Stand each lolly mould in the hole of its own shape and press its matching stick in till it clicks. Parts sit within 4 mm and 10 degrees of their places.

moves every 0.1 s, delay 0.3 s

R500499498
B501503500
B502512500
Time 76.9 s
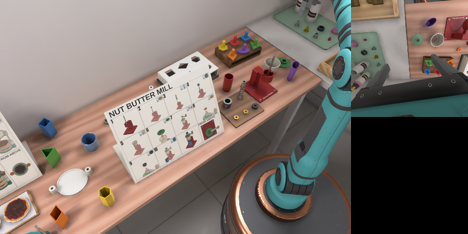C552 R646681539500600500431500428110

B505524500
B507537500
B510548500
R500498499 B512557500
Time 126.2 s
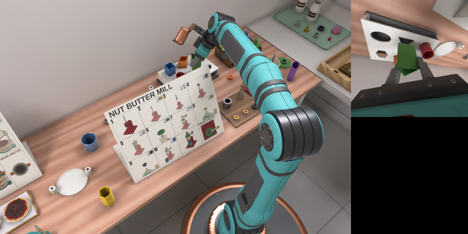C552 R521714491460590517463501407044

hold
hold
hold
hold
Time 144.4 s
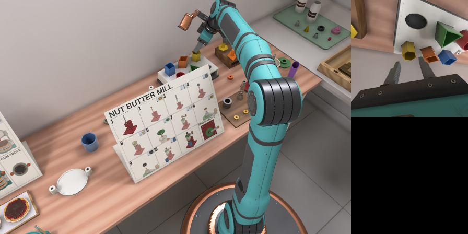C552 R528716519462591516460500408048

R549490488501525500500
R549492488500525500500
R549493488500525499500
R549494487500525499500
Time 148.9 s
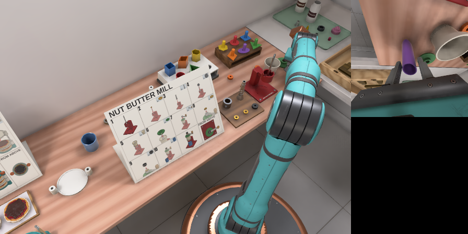C552 R641734504521590537413500549032

hold
R500491499
R500482499
R499468499
R497457498
R491446498500502500500
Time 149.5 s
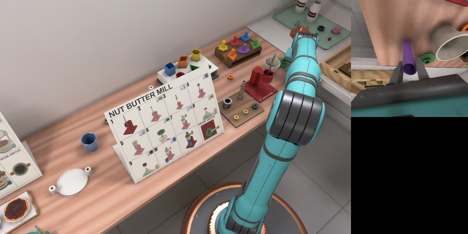C552 R641734504521590537413500549031

R483441498500503500500
R470443499501505500500
R459450499501506500500
R449461499500508500500
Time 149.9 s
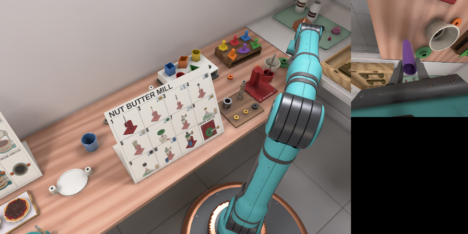C552 R640722504521591537413500549031

R442471499500508500500
R437483500500508500500
R435491500500508500500
R434497499500508500500
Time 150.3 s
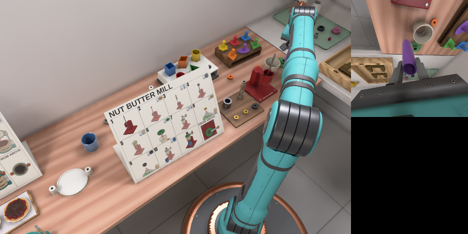C552 R628704503523590536417499555031

R434501500500507500500
R434504500500507500500
R434506501500507500500
R434508501500508501500
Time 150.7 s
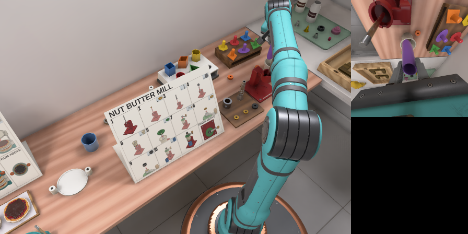C552 R606700503527590533422500563031

R434509501500508501500
R434510501500508501500
R435511501500507500500
R435512501500507500500
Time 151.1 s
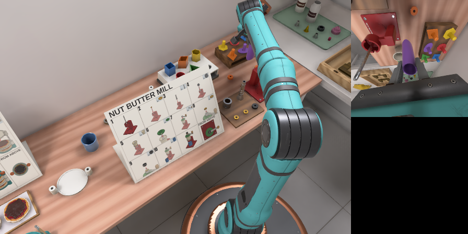C552 R584702504531590531428500570031

R436513500500506501500
R440513500500505501500
R447513500
R459512500
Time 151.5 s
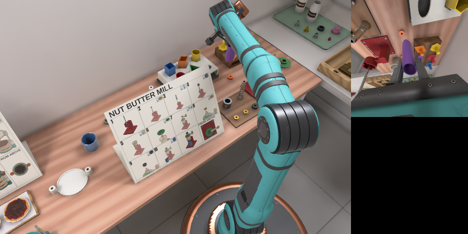C552 R561706504533590528435500576031

R471511500
R484510499
R493512499
R498511499
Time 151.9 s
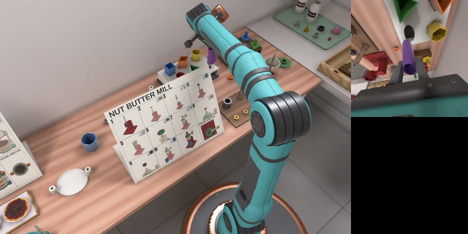C552 R542711505534590527439500579031

R500509499
hold
hold
hold
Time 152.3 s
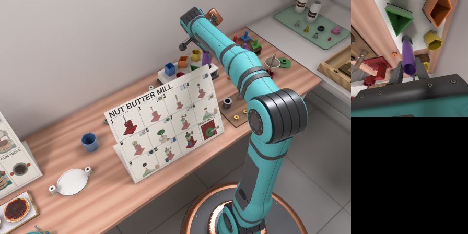C552 R538715505534590526438500579031

R500499498
hold
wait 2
R500504499
R500511499
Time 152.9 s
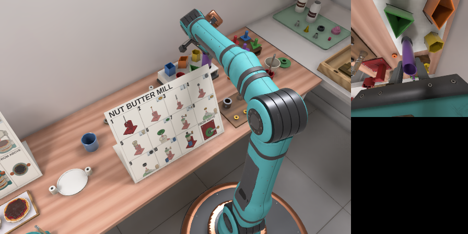C552 R538717505534590526438500579031

R500517499
R500520499501500500500
R500522499
R500522499
R500519499
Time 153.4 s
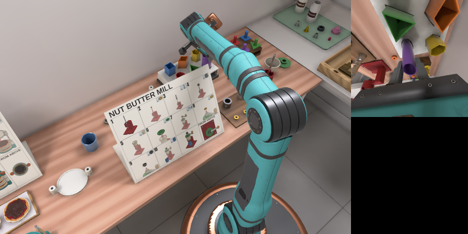C552 R538721505534590526438500579031

R500513499
R500507498
hold
hold
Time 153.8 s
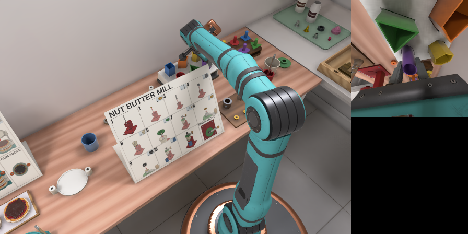C552 R538728505534590527438499579031

R500499499
hold
hold
hold
R500499499500500500511
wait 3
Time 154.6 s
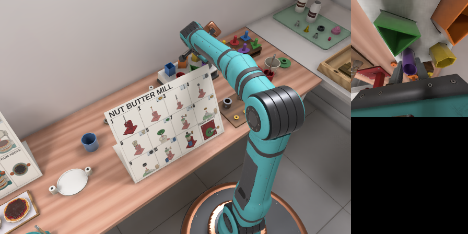C552 R538730505534590527438500579031

R500494499
R500486499
R500476499
R500467498
R507461502
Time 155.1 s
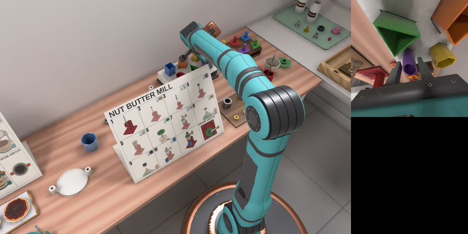C552 R538730505534590527438500579042

R519458509500497500500
R533464517500492499492
R545474524500485499500
R551485527501480500500
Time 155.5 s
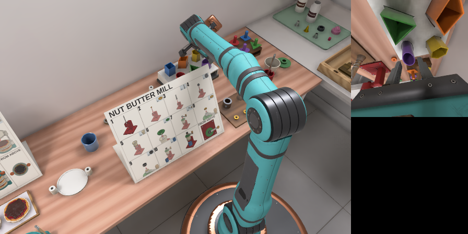C552 R538721505534590527438500579042

R555493529501477500500
R555498529501477500500
R554501530501476499500
R554504530501476499500
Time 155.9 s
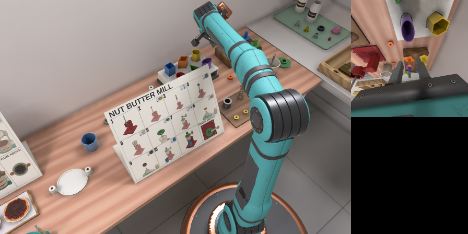C552 R551711512530590531428500569034

R554506529501476500500
R554507528501476500500
R553509528501476500500
R552509527501478500500
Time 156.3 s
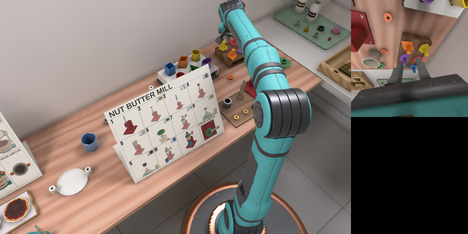C552 R570712523520590538412500547034

R550508526501483500500
R544508522501489499500
R534506517
R522507512
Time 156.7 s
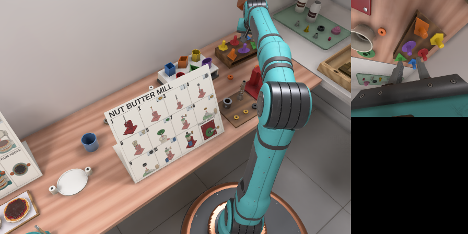C552 R588715533508590543402499520034

R511508508
R504509506
R501509504
R500505502
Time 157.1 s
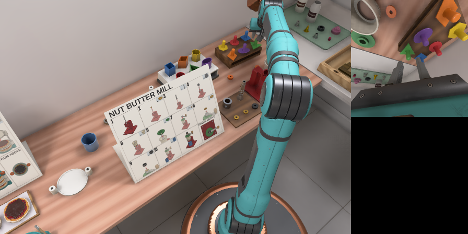C552 R600718540505590544401500511034

hold
R500500499
R500499499
hold
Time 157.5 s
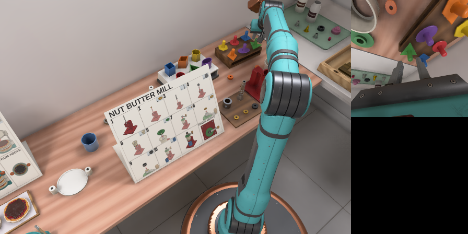C552 R602721542505590544401500511034

hold
R500507502
R500515506499499501500
R500522510
R501523511
R501518508
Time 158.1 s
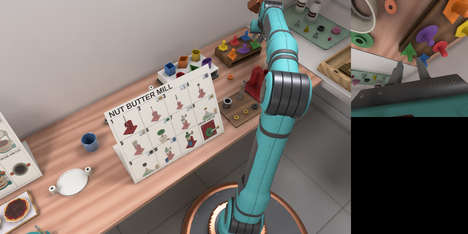C552 R602722543505590544401500511034

R501513505
R500508503
R500504501
R500501500
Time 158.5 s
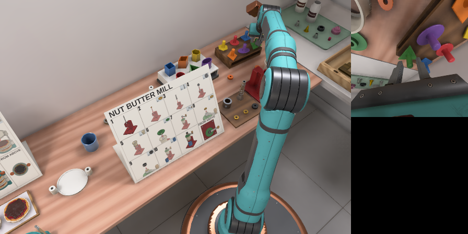C552 R602730547504590543401499510034

hold
R500498499501500500476
R500498499
hold
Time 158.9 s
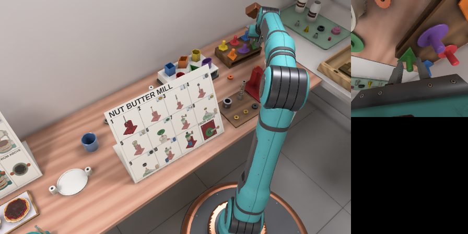C552 R602732548504590543401499510034

hold
hold
R500498499500500500495
hold
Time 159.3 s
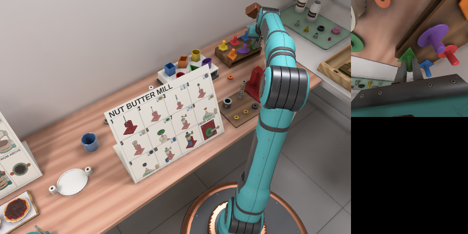C552 R602732548504590544401499510015

hold
R500490499
R500480499
R500467498
R499459497
R492453493
R483452486
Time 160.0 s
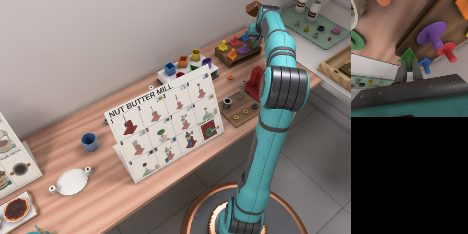C552 R602729548504590544401499510015

R470455477
R460460469
R452469465500499500500
R448476462
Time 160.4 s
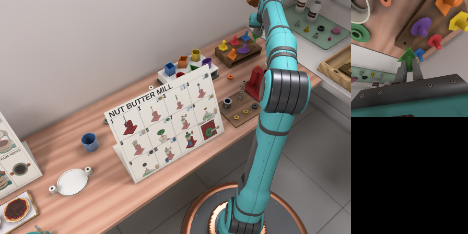C552 R598714545504590544401499510015

R445483462
R444487461
R444492461500499501500
R444494461
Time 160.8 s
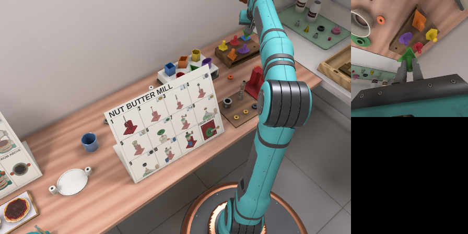C552 R583704534504590544400500510015

R444497462500498501500
R443499462
R443500462
R443501462499499501500
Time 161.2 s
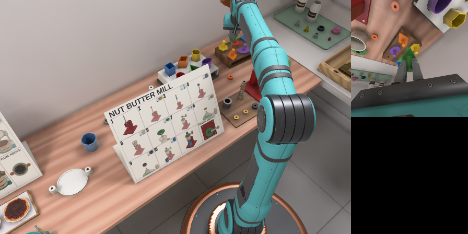C552 R564702521503590544400499509015

R443502462
R444502462
R447501464500499500500
R453499467
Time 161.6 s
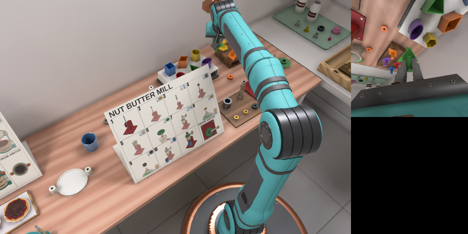C552 R544702508503590544400499508015

R463499474
R474501482
R486505490
R494509495
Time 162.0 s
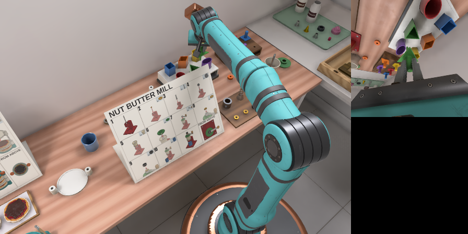C552 R527703496503590544400500507015

R499510498
R500509499
R501505499
hold
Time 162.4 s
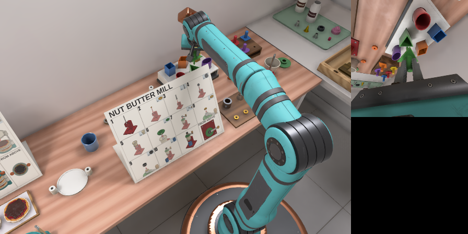C552 R522705493502590544400499507015

hold
R500499499
hold
hold
hold
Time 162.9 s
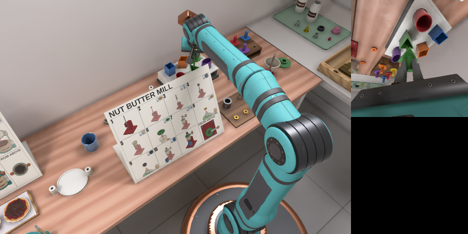C552 R522707493502590543400499507015

R500510499
R500521499
R500529499500499501500
R501527499
R501521499
R501515499500500500500
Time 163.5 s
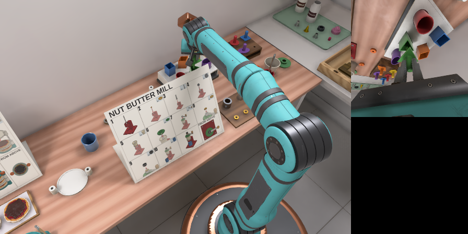C552 R522711493502590544400499507015

R500511499
R500509499
R500506499
hold
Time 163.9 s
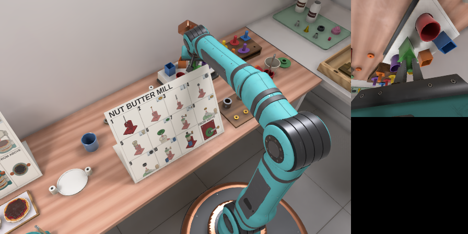C552 R522719493501590543400498506015

hold
R500501500
R501499499500500500518
R501498499
hold
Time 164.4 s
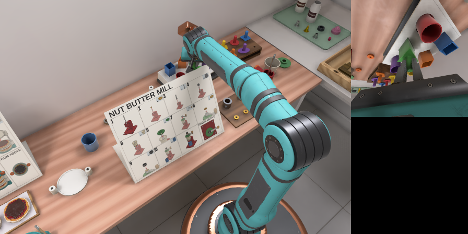C552 R522720493502590544400499506015

hold
R500497499
R500491499
R500482499
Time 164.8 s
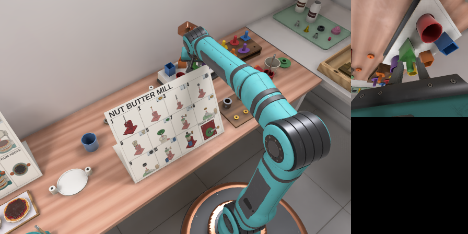C552 R522720493502590544400499506033

R500471499
R502464500
R510461506
R522464513500499500500
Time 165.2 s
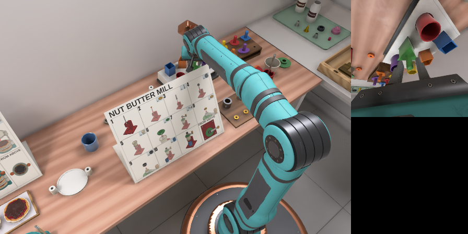C552 R522718493502590544400499506033

R536474521500498500500
R546486527500497500500
R551500529500496500500
R553509529500496499500
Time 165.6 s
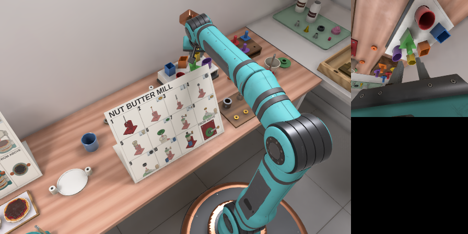C552 R525706495501590544400499506033

R552516527500496499500
R552519526500496499500
R551522524500496500500
R550523524501496499500
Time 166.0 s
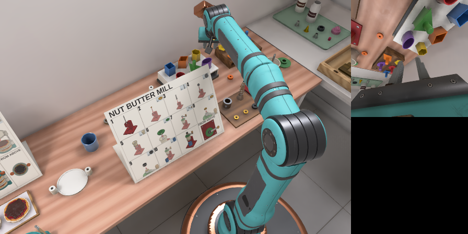C552 R541704505499590543400499501033

R546521521501497499500
R541518519501498499500
R531513515
R523510511
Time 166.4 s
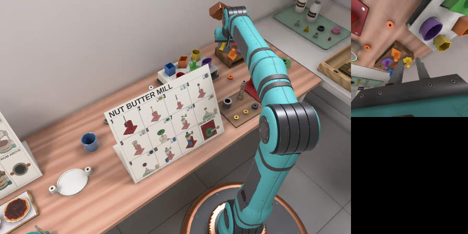C552 R558711514497590543400499496033

R512510508
R506510506
R501509505
R500508504
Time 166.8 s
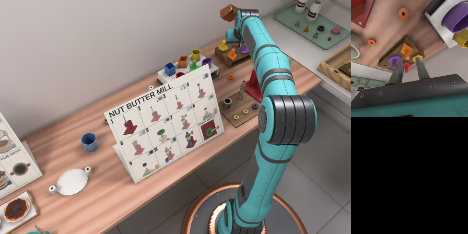C552 R570717520497590543400499494033

hold
hold
hold
hold
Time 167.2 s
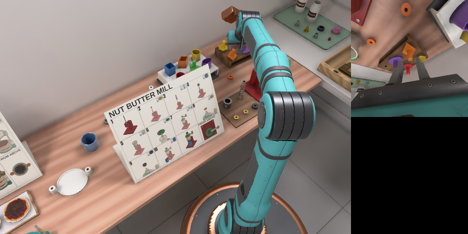C552 R571721523497590544400500495033

R499507502500499500500
R498516506
R498523509
R499523510
R500518508
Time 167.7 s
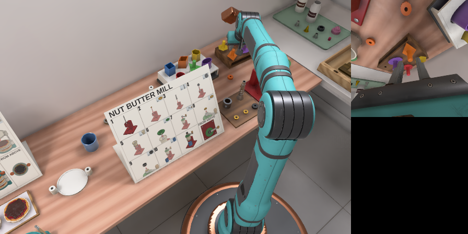C552 R571722523497590544400500494033

R500514506
R500508504
hold
R500500500
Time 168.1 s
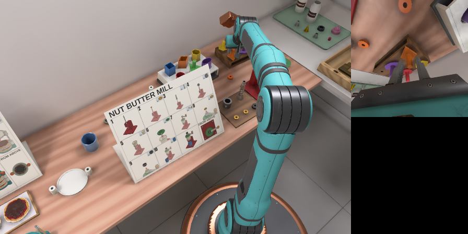C552 R571730527497590543400500494033

hold
R500499499500500500477
hold
hold
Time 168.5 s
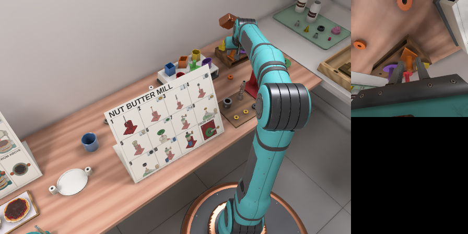C552 R570732528497590543400500494033

hold
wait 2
R500490498
R500480498
R500467498
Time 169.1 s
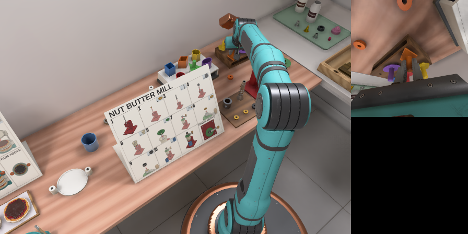C552 R570732528497590543400500494014

R498459498
R489455496500503500500
R478454493500506500500
R467462489500513500500
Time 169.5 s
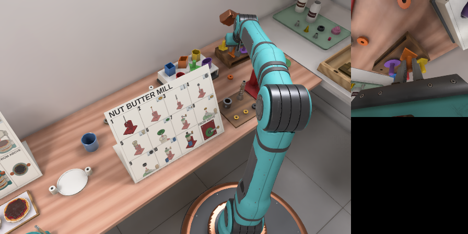C552 R570726528497590543400500494014

R462471487500518500500
R460480486500522500500
R460484485501523500500
R460487485500523500500
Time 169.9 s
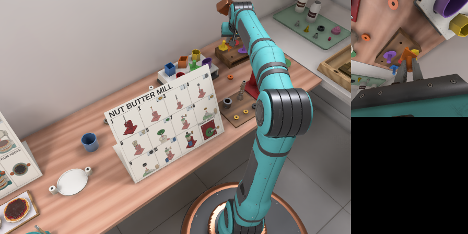C552 R563712526501590543400500503014

R459489485500523500500
R458491485500524500500
R458492485500524500500
R458492484500524500500
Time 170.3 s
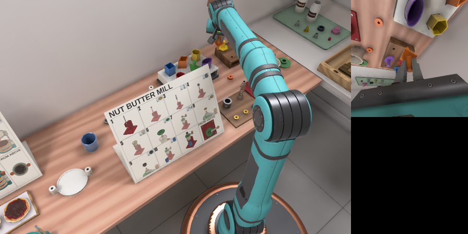C552 R549707521512590542404500529014

R458492484500523500500
R458493484500523500500
R457494485500523500500
R455495485500520500500
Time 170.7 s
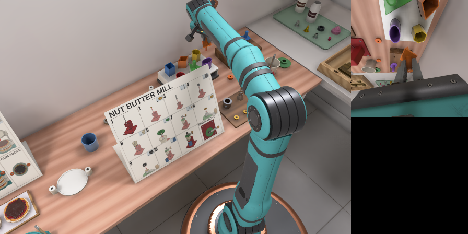C552 R535705516524590536416500555014

R455495485500516500500
R461498487
R471501490
R484506494500501501500
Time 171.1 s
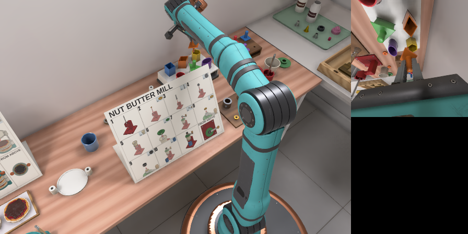C552 R520703511532590530433500574014

R493509496
R499511498
R500509499
R500505499
